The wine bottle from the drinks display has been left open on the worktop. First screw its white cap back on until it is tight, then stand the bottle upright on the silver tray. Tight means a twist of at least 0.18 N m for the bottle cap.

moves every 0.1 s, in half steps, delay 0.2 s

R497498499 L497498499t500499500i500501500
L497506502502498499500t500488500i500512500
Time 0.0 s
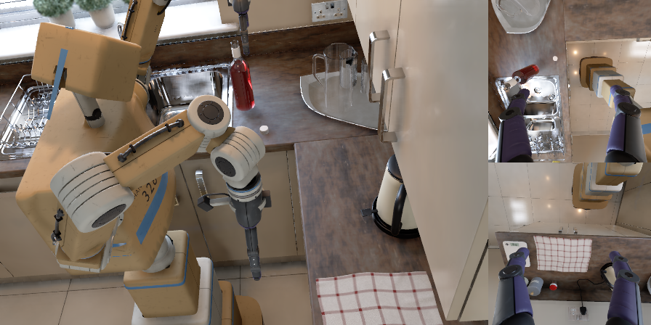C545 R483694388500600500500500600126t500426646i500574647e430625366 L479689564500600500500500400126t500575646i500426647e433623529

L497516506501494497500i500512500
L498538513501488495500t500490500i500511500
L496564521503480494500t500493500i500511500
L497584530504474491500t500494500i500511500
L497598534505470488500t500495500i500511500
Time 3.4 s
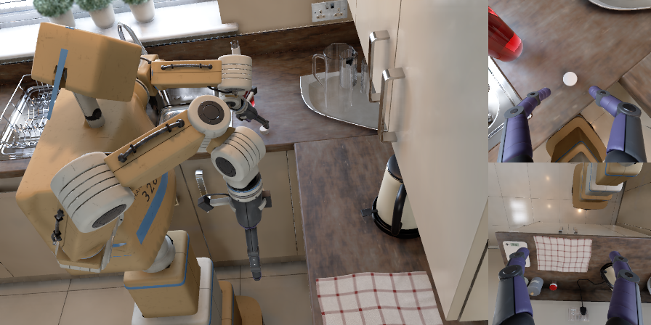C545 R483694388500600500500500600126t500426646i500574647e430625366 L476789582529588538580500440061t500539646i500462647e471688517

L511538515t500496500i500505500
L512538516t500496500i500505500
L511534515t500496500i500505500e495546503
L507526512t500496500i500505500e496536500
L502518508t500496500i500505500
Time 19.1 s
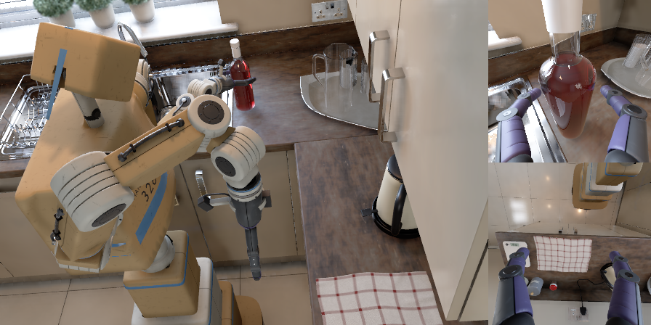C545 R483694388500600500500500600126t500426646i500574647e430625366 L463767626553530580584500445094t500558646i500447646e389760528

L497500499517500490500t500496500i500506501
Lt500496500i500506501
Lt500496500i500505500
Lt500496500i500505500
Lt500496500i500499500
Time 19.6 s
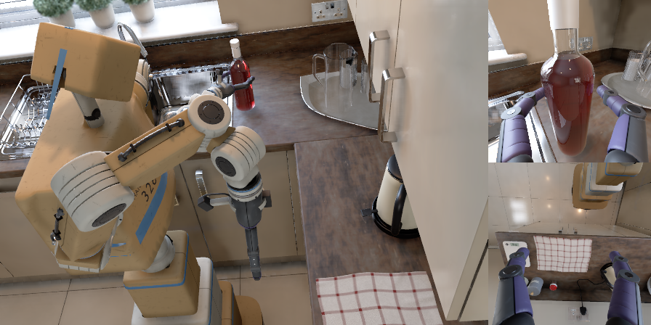C545 R483694388500600500500500600126t500426646i500574647e430625366 L462767626554515583584500445080t500551646i500455647e388760525

Lt500496500i500499500
Lt500496500
Lt500496500
Lt500496500
Lt500497500
Lt500496500
Lt500495500
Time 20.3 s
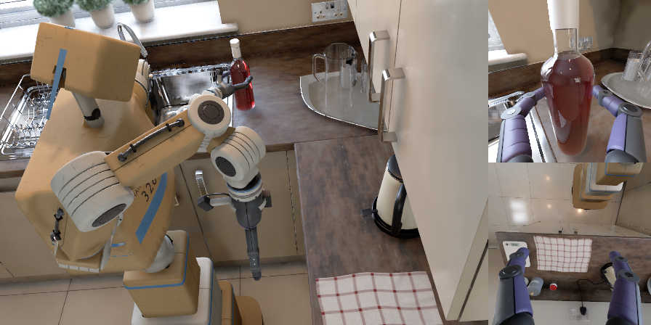C545 R483694388500600500500500600126t500426646i500574647e430625366 L463767626554515583584500445071t500542646i500455647e388760525

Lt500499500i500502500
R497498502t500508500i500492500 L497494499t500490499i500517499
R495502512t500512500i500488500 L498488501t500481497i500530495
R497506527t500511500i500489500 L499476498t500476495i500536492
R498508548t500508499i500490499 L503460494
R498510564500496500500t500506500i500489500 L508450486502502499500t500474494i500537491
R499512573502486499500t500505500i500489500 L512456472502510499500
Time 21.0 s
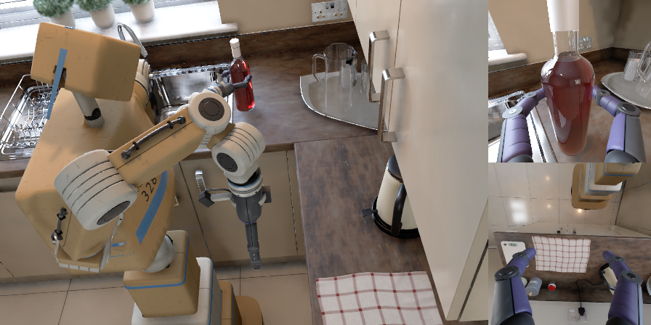C545 R483695394500600499500501600104t500439646i500560647e432626368 L463764626554516583584500445066t500540646i500457647e388760525

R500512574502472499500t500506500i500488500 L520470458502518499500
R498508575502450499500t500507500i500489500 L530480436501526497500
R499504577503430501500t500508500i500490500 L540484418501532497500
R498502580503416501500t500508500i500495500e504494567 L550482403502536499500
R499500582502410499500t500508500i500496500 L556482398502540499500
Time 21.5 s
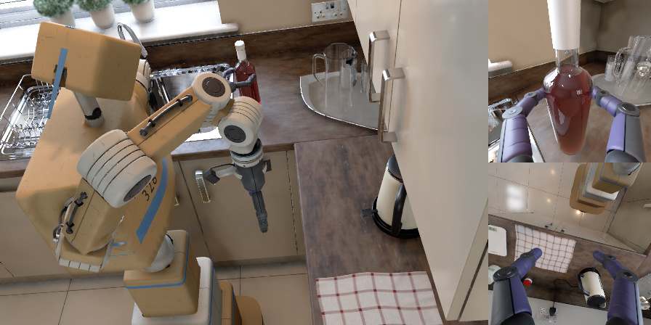C545 R483698416500600499464501593077t500449646i500543647e438626380 L471759613568516571572500431066t500540646i500457647e383759523

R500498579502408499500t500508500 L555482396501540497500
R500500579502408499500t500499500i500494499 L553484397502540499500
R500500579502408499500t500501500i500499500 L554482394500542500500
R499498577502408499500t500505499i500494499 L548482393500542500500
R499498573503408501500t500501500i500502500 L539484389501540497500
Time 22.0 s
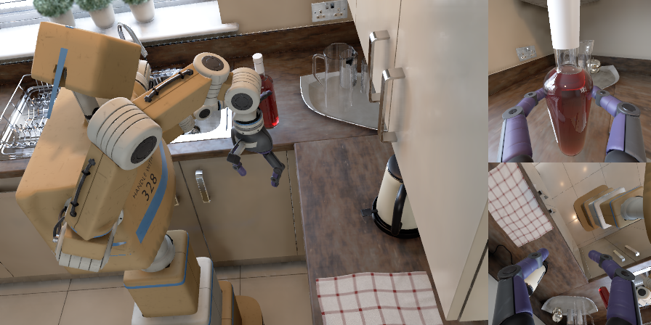C545 R484699439500600499406500534064t500456646i500537646e437626400 L487756584589516542543500410066t500540646i500457647e377757524

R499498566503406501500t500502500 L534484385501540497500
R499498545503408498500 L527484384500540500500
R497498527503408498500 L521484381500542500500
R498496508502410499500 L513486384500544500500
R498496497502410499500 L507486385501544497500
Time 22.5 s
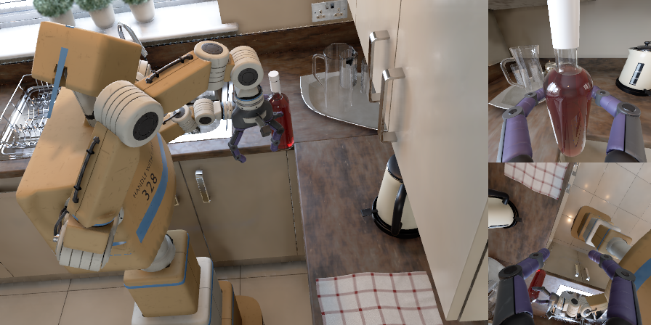C545 R484699454500600499414499449062t500460646i500539646e434629412 L496754553599516507507500400066t500540646i500457647e376757528

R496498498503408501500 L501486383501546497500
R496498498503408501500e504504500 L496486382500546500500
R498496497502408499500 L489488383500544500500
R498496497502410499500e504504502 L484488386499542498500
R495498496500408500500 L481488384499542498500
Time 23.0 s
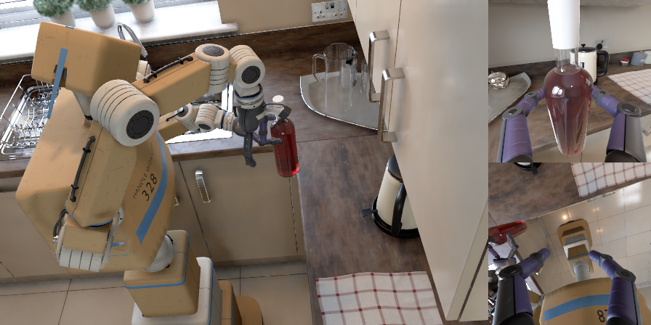C545 R485699455500600500483500401062t500460646i500539646e433628412 L497752520593516467466500406066t500540646i500457647e378757538

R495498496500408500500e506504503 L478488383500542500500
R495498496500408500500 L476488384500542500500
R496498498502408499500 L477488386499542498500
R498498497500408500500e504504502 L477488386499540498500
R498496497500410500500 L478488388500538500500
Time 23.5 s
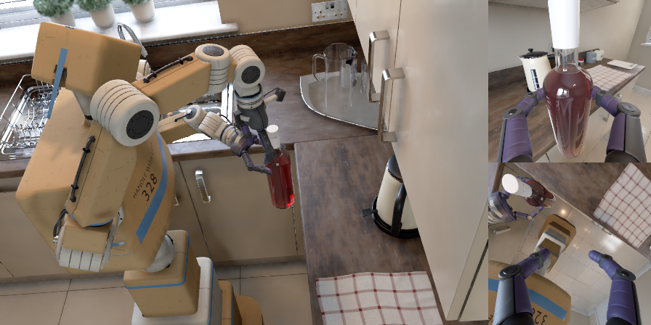C545 R484699455500600500565500424062t500460646i500539646e433628412 L491751488573515434433500426066t500540646i500457647e388759541

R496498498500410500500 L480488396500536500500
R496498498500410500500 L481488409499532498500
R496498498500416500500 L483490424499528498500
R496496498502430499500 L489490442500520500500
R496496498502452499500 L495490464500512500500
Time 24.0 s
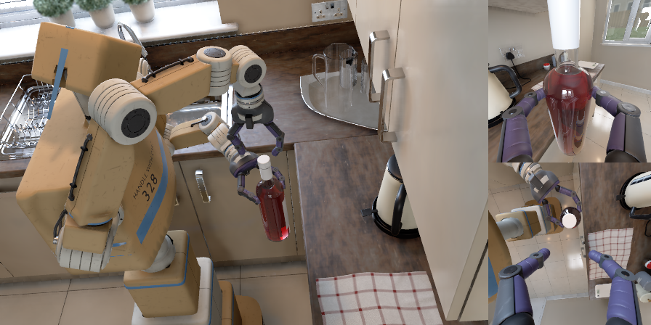C545 R485699454500600499600500498062t500460646i500539646e431627413 L485750461549515414413500450066t500540646i500457647e403760538

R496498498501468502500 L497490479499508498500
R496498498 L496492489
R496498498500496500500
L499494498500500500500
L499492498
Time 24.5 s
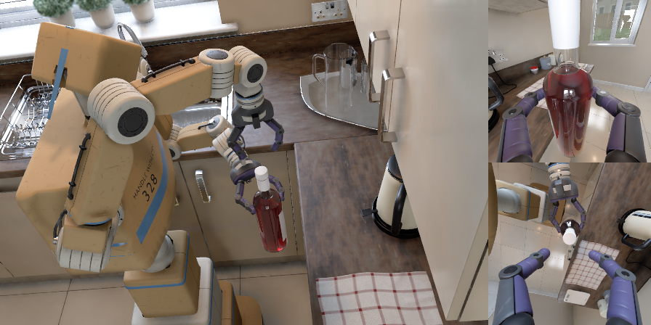C545 R485699454500600500597500524062t500460646i500539646e431627413 L484749456543515411410500456066t500540646i500457647e407760536

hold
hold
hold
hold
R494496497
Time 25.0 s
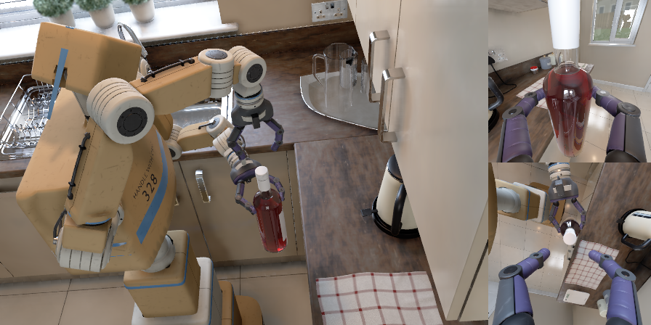C545 R484699454500600500597500524062t500460646i500539646e431627413 L484749456543515411410500456066t500540646i500457647e407760536

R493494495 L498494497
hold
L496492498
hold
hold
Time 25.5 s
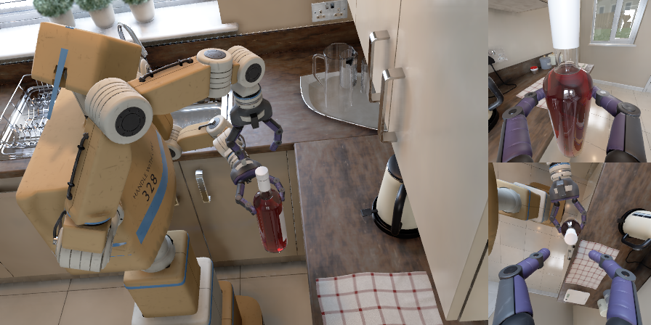C545 R484698454500600500597500524062t500460646i500539646e430627413 L484749455543515411410500456066t500540646i500457647e407760536

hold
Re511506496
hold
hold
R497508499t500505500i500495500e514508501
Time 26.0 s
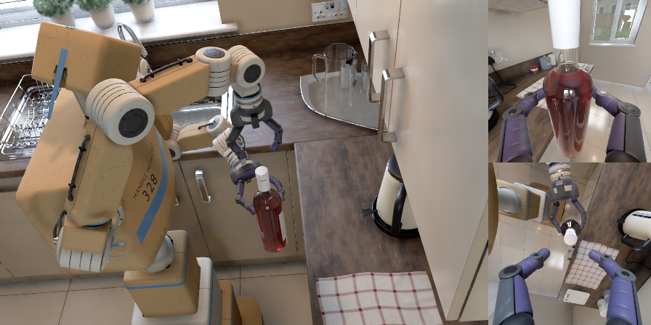C545 R484699454500600500597500524062t500460646i500539646e432627412 L484749455543515411410500456066t500540646i500457647e407760536

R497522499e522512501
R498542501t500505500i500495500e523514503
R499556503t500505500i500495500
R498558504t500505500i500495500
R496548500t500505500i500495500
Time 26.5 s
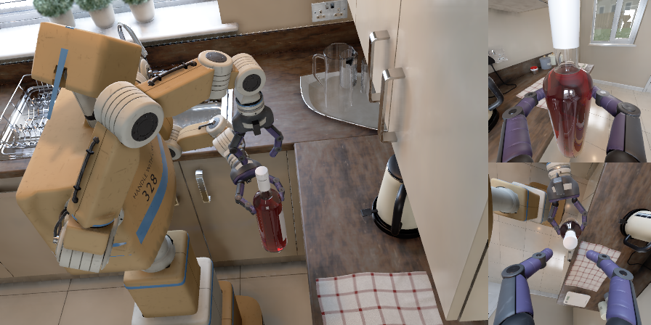C545 R484707455500600500597501524051t500466646i500533646e436630412 L484749455543515411410500456066t500540646i500457647e407760536

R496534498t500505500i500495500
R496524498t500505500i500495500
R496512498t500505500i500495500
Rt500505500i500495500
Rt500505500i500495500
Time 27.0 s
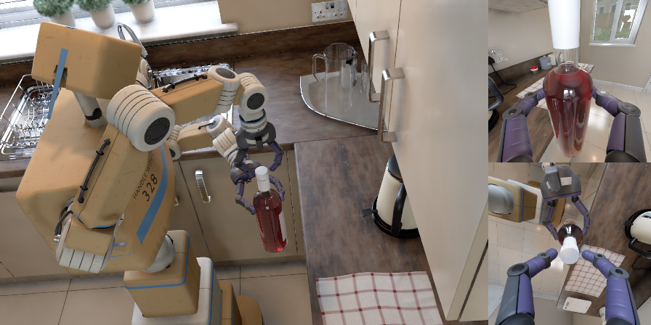C545 R484717455500600500597500524035t500474646i500526646e439632413 L484749455543515411410500456066t500540646i500457647e407760536

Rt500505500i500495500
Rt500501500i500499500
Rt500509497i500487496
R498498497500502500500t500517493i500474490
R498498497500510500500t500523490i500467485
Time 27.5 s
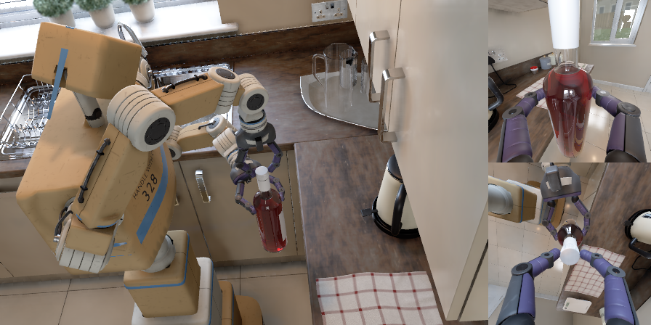C545 R484717455500600500597500524028t500478646i500523647e439632413 L484749455543515411410500456066t500540646i500457647e407760536

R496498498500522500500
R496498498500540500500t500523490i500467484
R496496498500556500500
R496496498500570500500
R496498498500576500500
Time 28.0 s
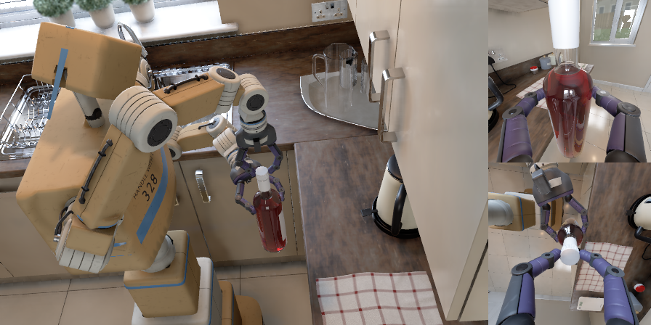C545 R484717455500600500600500495026t500479646i500521646e440633412 L484749455543515411410500456066t500540646i500457647e407760536

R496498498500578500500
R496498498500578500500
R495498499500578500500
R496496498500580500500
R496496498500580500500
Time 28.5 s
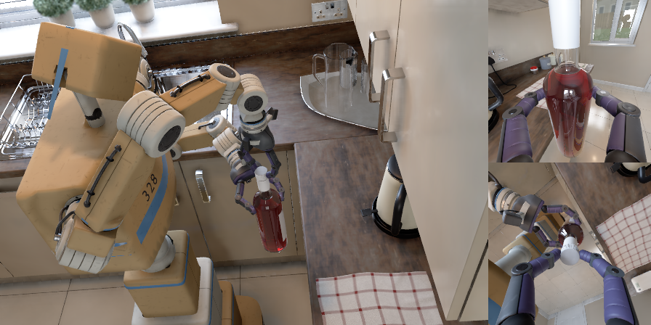C545 R484717455500600500571500429026t500479646i500521646e444635411 L484749455543515411410500456066t500540646i500457647e407760536

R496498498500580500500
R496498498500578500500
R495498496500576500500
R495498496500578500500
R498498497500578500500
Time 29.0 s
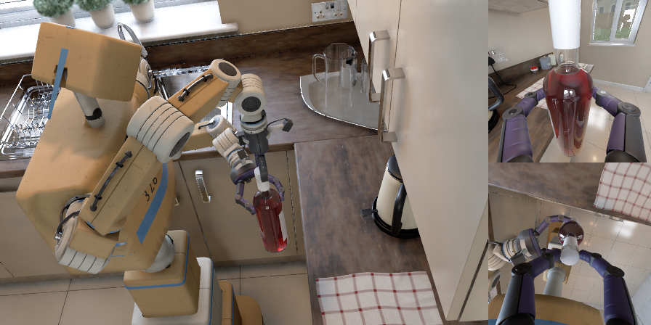C545 R484717455500600500504500400026t500479646i500521646e447638410 L484749456543515411410500456066t500540646i500457647e407760536

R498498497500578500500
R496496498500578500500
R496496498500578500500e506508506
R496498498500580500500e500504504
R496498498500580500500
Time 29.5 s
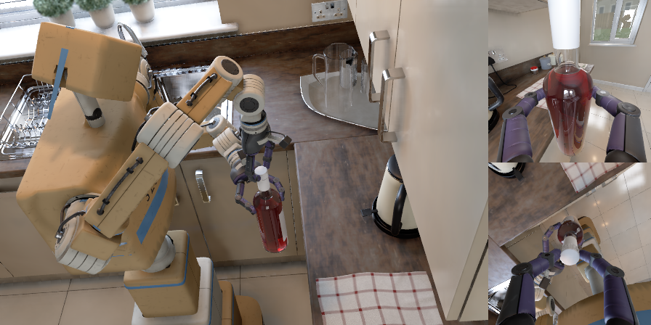C545 R485717455500600500435500424026t500479646i500521646e450641409 L484749455543515411410500456066t500540646i500457647e407760536

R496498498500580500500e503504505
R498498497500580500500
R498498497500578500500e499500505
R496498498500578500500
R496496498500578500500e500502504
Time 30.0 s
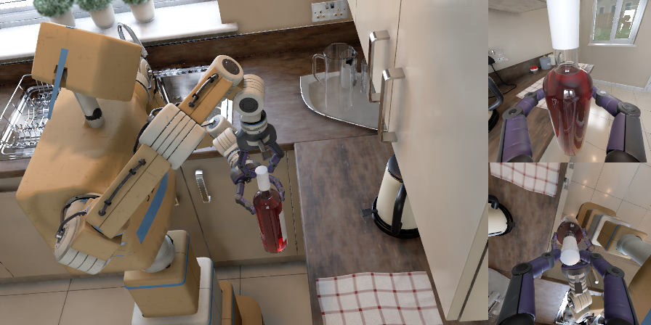C545 R485717455500600500401500489025t500479646i500521646e451641409 L484749455543515411410499456066t500540646i500457647e407760536

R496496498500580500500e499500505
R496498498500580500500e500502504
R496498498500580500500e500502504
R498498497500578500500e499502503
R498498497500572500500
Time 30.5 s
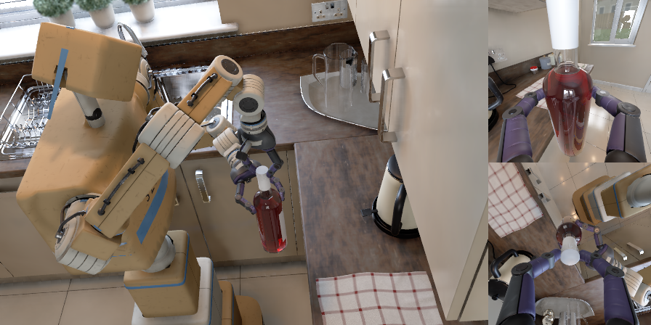C545 R485717455500600500419501559025t500479645i500521646e450641410 L484749456543515411410499456066t500540646i500457647e407760536

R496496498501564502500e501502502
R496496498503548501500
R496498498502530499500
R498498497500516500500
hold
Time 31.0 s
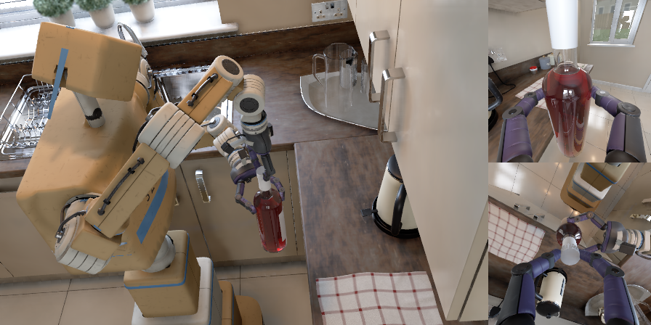C545 R485717455500600500458500591025t500479645i500521646e451641409 L484749455542515411410499457066t500539646i500456647e408759536

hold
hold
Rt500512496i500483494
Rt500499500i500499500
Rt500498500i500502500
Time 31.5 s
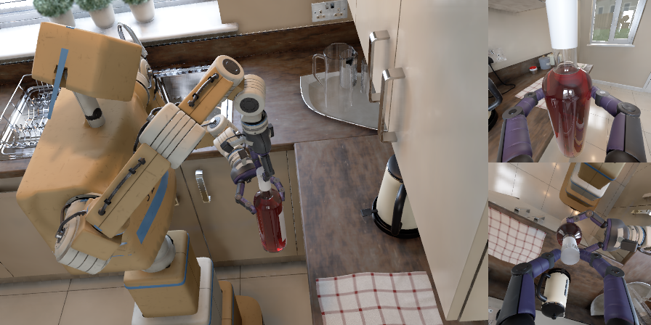C545 R485717455500600500460500591026t500479646i500522646e451641410 L484749455542515411410499457066t500539646i500456647e408759536

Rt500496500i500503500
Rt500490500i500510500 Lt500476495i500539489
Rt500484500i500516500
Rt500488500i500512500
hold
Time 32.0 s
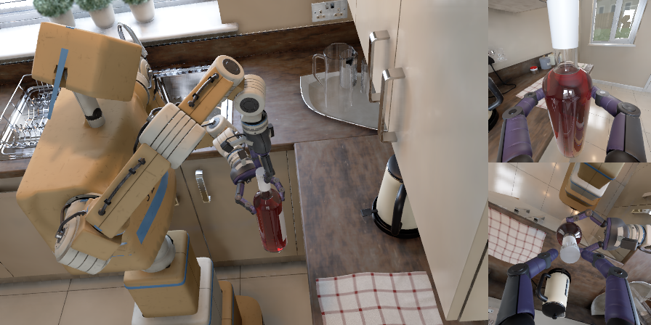C545 R485717455500600500460500592047t500468646i500532647e451641410 L484749455543515411410500456066t500539646i500457647e407760536

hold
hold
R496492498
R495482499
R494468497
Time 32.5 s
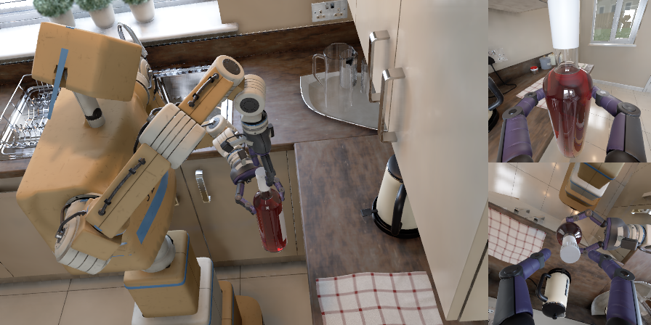C545 R485717455500600500460500592060t500462646i500538647e451641410 L484749455543515411410500456066t500540646i500457647e407760536

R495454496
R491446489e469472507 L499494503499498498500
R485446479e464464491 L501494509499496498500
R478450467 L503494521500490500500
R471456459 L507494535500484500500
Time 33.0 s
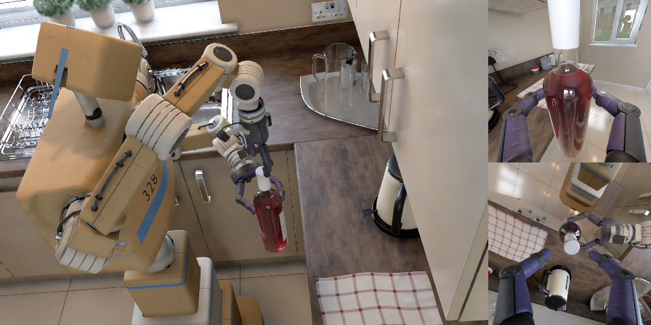C545 R484705453500600500460500592060t500462646i500538647e444634410 L484749457545515412411500455066t500540646i500457647e406760536

R472464461 L514492555500478500500e468502505
R480474470 L519492572500470500500
R487484482 L523492586500464500500
L524492597499460498500
L529492606501456497500
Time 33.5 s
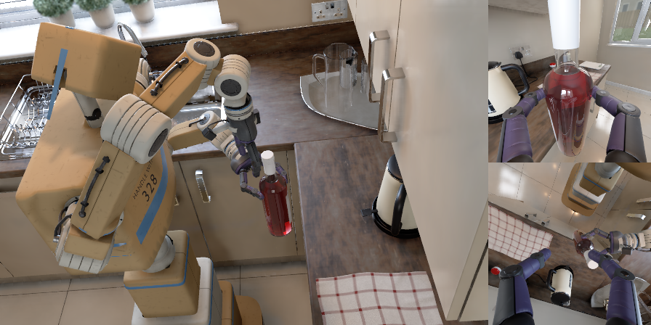C545 R479697445500600500460500592060t500462646i500538647e439628402 L489749473564515424424499435066t500540646i500457647e396760538

L531494607502454499500
L533492604500454500500i500537490
L536490597499454498500
L543490593499454498500
L548492586500454500500
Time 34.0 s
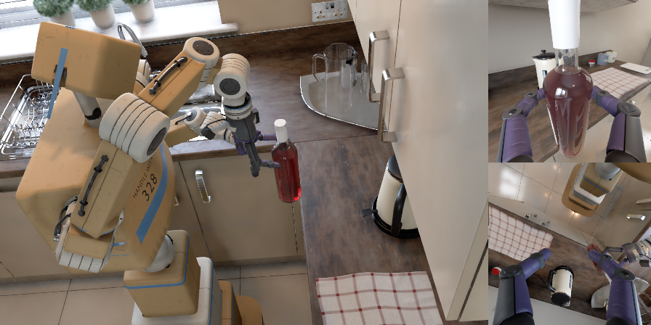C545 R479697445500600500460500592060t500462646i500538647e439628402 L500748503589515457456500410066t500540646i500457647e385759534

L557490585502458499500
L562490582502464499500
R496498498 L567490579499470498500
L573488578499476498500
L579486575502478499500
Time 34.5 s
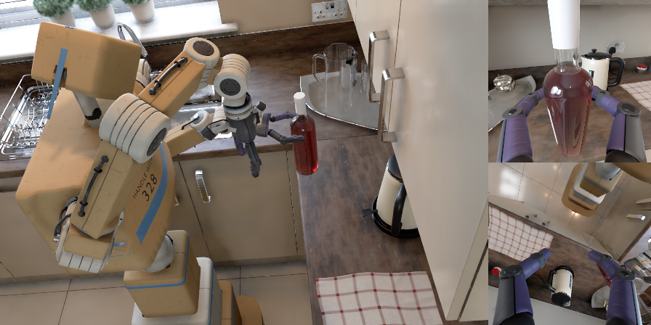C545 R479697445500600500460500592060t500462646i500538647e439628402 L516748528598515490490499400066t500540646i500457647e395760524

L585484573502478499500
L590486566502478499500
L592484562502478499500
L585484554502480499500
L580482550502482499500
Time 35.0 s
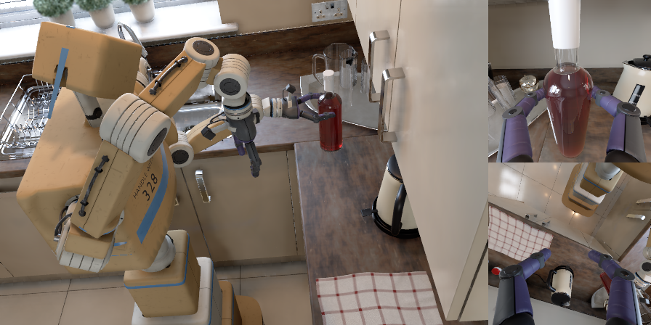C545 R479697445500600500460500592060t500462646i500538647e439628402 L540748549598515510510499401066t500540646i500457647e419758526

L568484541500484500500
L554484533502488499500
L540484521502492499500
L524484509502494499500
L513484502
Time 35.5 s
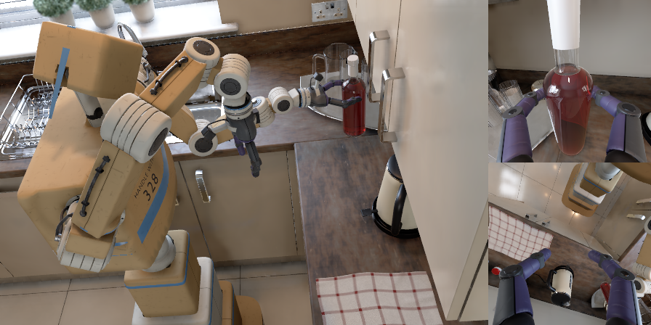C545 R479697445500600500460500592060t500462646i500538647e439628401 L558747561596516523524499403066t500540646i500457647e436750528

hold
hold
hold
hold
R495502496
